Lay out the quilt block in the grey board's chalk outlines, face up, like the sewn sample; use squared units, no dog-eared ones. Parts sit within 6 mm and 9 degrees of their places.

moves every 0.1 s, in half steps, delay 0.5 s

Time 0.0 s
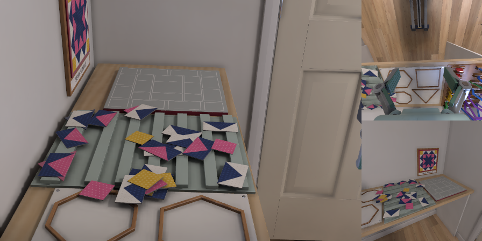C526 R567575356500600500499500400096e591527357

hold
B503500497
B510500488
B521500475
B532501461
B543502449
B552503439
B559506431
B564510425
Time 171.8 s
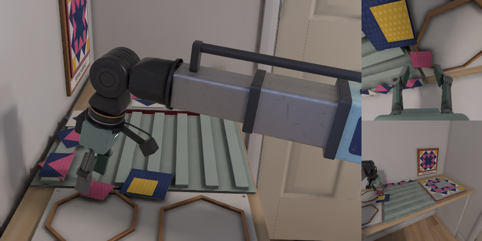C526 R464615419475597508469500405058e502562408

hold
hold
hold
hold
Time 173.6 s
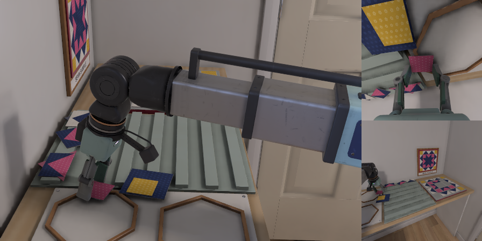C526 R464619419476597507470500405050e501565408

R511480638502492501500
R513484643500492500500
R513488643502492501500
R512490645500492500500
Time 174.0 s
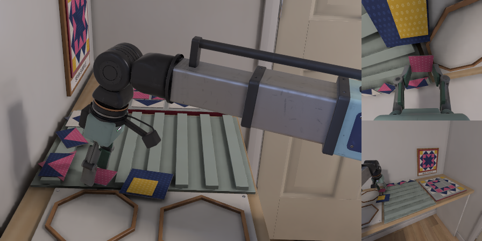C526 R464614430476597507472500404050e502561418

R510492644500492500500
R512492645501492498500
R512494645501492498500
R512496645502492501500
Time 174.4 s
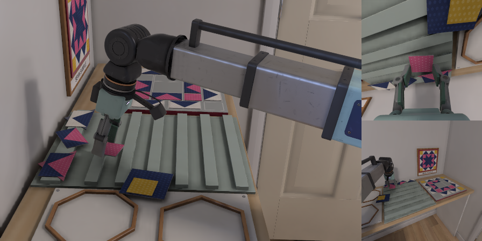C526 R466612450475597506476499403050e502559433

R512496645502494501500
R512498645500494500500
R512498645500492500500
R512500645500492500500
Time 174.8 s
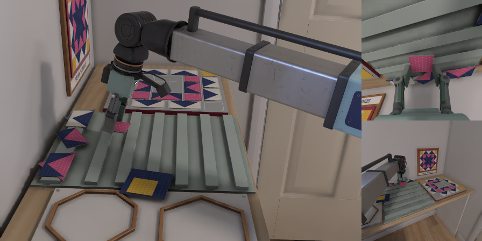C526 R467610473475597504480499402050e502558454

R512500645500492500500
R512502645500492500500
R512502645500492500500
R512504645502492501500
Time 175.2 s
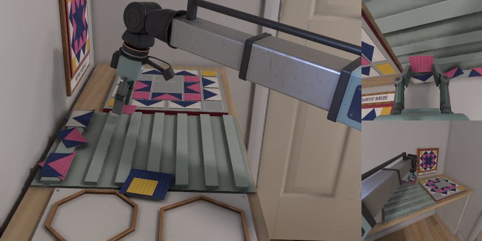C526 R469610499475597503485499401050e503557481

R512504645503492499500
R512506645503492499500
R512506645500494500500
R512508645500494500500
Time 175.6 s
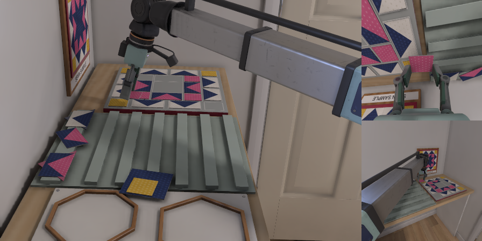C526 R470610519475597502489499401050e503557498

R512512645500494500500
R512516640500492500500
R510518623500492500500
R508520603
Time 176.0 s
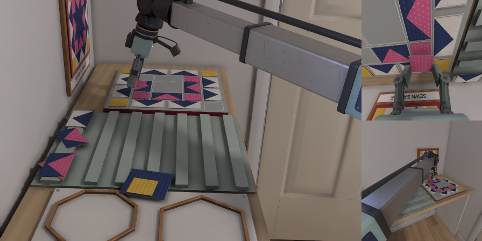C526 R472611543475597501494500400050e503557520

R506518570
R503516543502498501500
R503512523
hold
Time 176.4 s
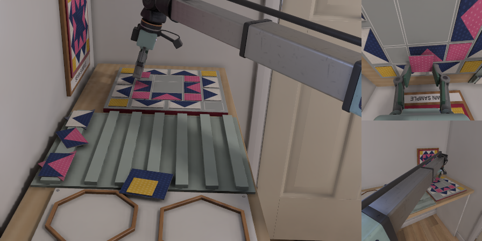C526 R474613568475597500498499400050e503559548

hold
hold
hold
hold
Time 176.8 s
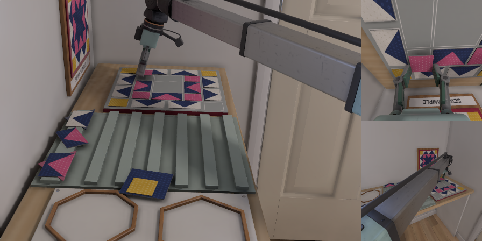C526 R474616578474597499500499400050e503562558

hold
R499506497
R499514497499500497500
R499516497
R500514500501500498510
R500508500500500500508
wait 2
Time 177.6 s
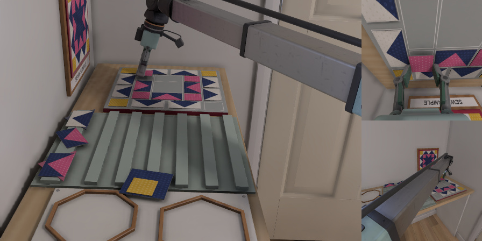C526 R474616578474597500500500400050e504562558

hold
hold
hold
hold
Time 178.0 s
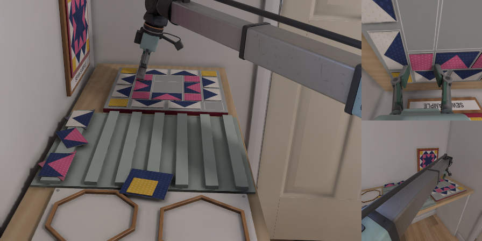C526 R474618578475597500500500400060e503564558

R499488490500504500500
R494476478500506500500
R485466450500514500500
R477466423500520500500
R471470394500528500500
R464474374500532500500
R462480361500536500500
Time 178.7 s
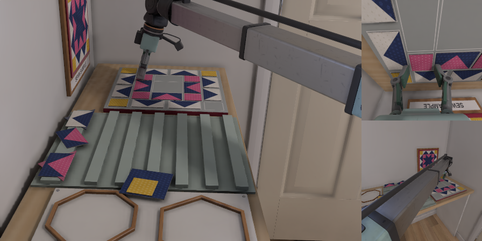C526 R474618577475597500499499400058e503563556

R459484357500538500500
R459488357500538500500
R459490357500538500500
R460494355499538502500
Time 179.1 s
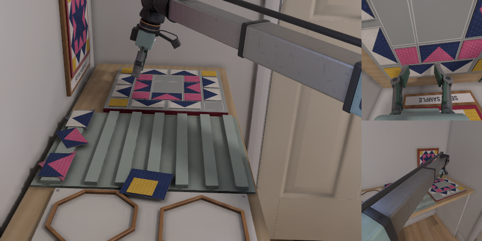C526 R472613567475597502490499401058e501559546

R460496355499538502500
R460498355499538502500
R460500355498538499500
R460502355498538499500
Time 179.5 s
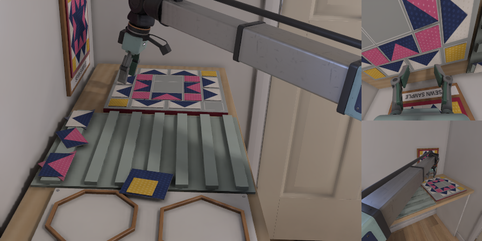C526 R466610545476597507470500405058e496557523

R460504355500538500500
R460506355499536502500
R458508354499536502500
R459512357499538502500
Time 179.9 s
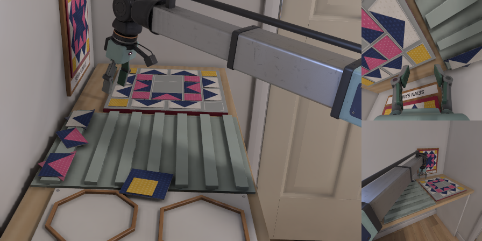C526 R459609522478597512450499413058e491556498

R460514360500536500500
R465518375500532500500
R471520396500526500500
R480520429499520502500
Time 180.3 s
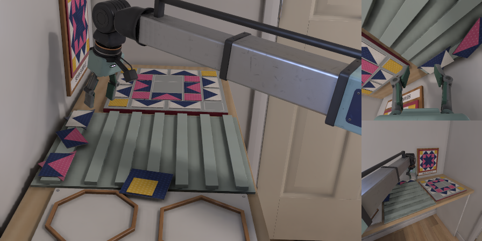C526 R453610495481597517432499427058e483557469

R488516456
R494512478
R498508492498502499500
hold
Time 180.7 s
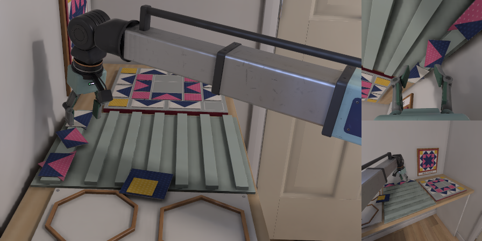C526 R447612474484597520419499442058e477559449

hold
R500500500500500500500
hold
hold
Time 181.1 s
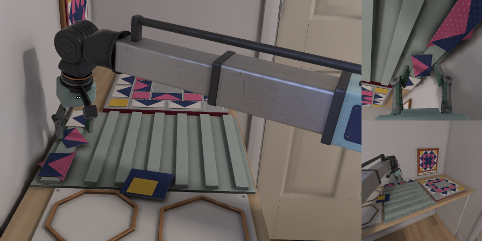C526 R445615466485597521415498448058e476561444

R500508500
R499516502
R499522502499500502500
R499522502
R500516500
R500512500
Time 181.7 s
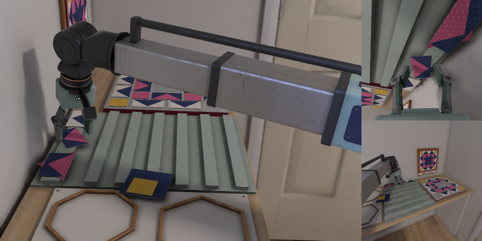C526 R445615466485597521415498448058e476562444

hold
hold
hold
hold
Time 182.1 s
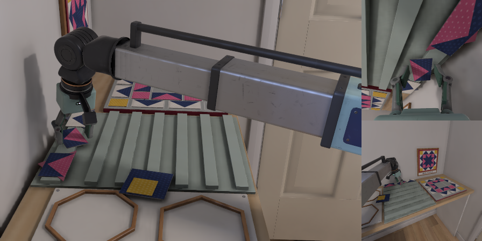C526 R445619466485597520415498448058e476565444

R500500500500500500489
hold
hold
hold
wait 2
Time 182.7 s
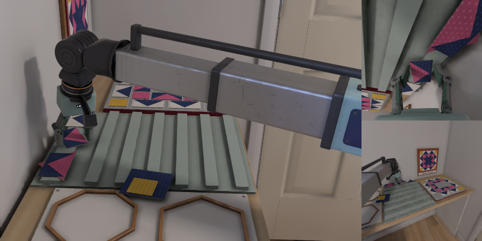C526 R445619466485597520415497448058e476565444

R500502500501500498496
hold
hold
R504490509500498500500
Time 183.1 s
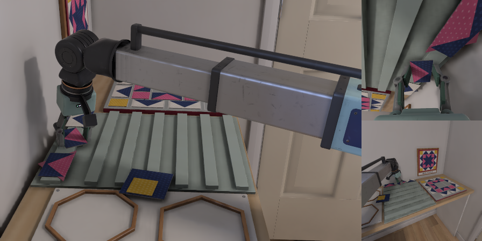C526 R444619466484597520415497448050e476565444

R510480522500494500500
R524468546500488500500
R538466570500482500500
R551468596500476500500
R560474612500470500500
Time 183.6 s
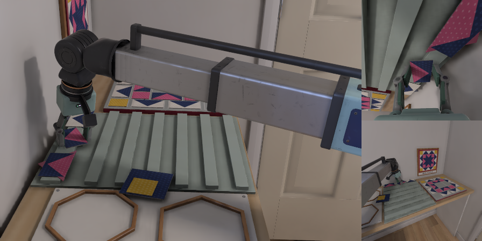C526 R445619466485597520415498448050e476565444

R565478624502468501500
R569482629502466501500
R568486631502466501500
R570490632500466500500
